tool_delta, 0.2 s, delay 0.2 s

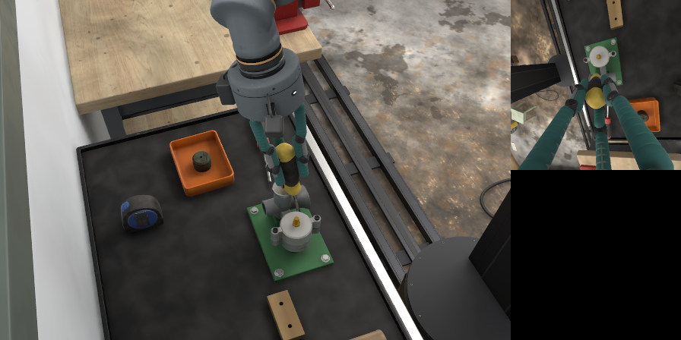R 40 655 524, 20 97 -14, -67 4 -74, 31. Base. Camera 1775, -2 78 62, 100 2 0

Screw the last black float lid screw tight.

R500500501500500500540
